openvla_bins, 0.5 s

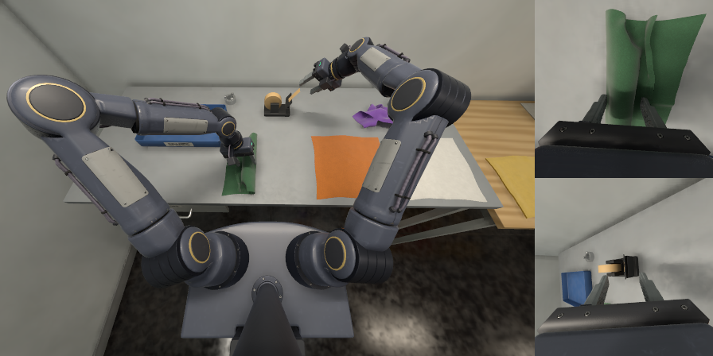R 165 -372 726, -56 0 83, 80 28 54, 55. L -85 -64 717, 22 44 87, -98 10 20, 60. Base. Head 0 63. Camera 1488, 0 -45 -89

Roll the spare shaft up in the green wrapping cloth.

128 128 128 128 128 128 127 129 128 127 128 142 121 138 128 128 128 128 128
